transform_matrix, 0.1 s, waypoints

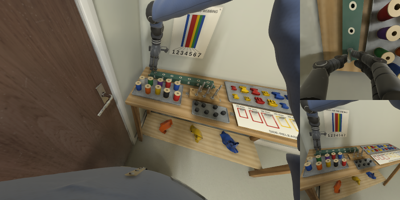R 844 189 90, 4 3 -100, -100 3 -4, 9, tips 0 -14 177, 15 11 176, -15 23 178. Base. Camera 133 21 541, 63 18 -76, 28 -96 0
matrix: -0.025 -0.999 0.037 0.844 -0.999 0.026 0.031 0.189 -0.032 -0.037 -0.999 0.090; gripper: 0.009; thumb: 0.000 -0.014 0.177; index: 0.015 0.011 0.176; middle: -0.015 0.023 0.178
base: 0.000 0.000 0.000

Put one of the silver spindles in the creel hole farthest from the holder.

matrix: -0.026 -0.999 0.028 0.844 -0.999 0.027 0.023 0.189 -0.023 -0.027 -0.999 0.094; gripper: 0.023; thumb: 0.000 -0.025 0.176; index: 0.015 0.020 0.176; middle: -0.015 0.031 0.178
